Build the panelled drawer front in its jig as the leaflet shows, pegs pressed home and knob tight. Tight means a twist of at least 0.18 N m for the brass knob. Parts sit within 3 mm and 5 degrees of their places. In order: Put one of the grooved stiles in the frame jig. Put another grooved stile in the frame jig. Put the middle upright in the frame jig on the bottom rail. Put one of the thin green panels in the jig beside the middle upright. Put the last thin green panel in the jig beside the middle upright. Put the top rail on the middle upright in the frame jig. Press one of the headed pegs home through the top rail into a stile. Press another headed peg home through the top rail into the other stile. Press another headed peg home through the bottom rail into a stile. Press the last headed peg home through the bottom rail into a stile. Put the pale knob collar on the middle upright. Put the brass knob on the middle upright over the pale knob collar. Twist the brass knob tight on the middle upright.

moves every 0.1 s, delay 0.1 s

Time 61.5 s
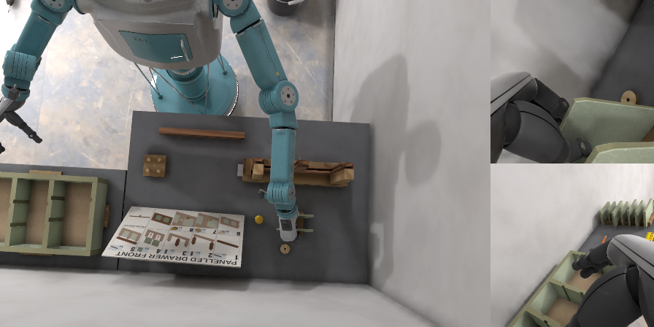C582 R341770297526555421403513478096t515488623i521606624m504606625e321800368 L542833237542590493505506600003t515464625i524446626m506446626e523782336

Lt501487495i498508497m500502497
Lt502481493i498510496m500504496
Lt502481494m500506497
hold
hold
Li496511496
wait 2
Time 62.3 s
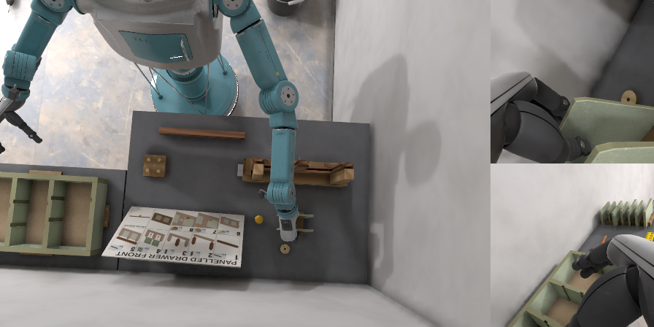C582 R341770297526555421403513478096t515488623i521606624m504606625e321800368 L542833237542590493505506600001t515462625i525447626m507446625e523782336

L500490500
L500479501
L502464502
L504454504499500500500
L509447508498499500500
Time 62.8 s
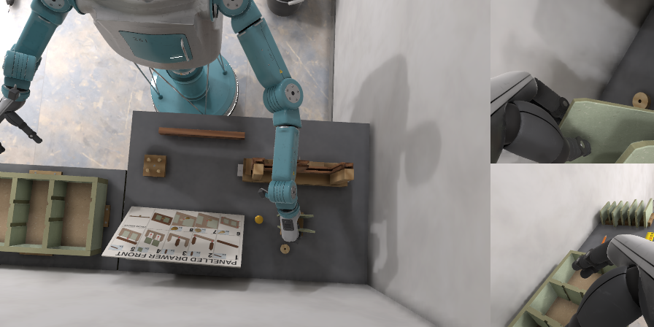C582 R341770297526555421403513478096t515488623i521606624m504606625e321800368 L543817238542590492505507600001t515462625i525447626m507445625e528779337

L514446513497499500500e527483513
L518446517496499499500
L519446520496499500500
L517449524
L516451529
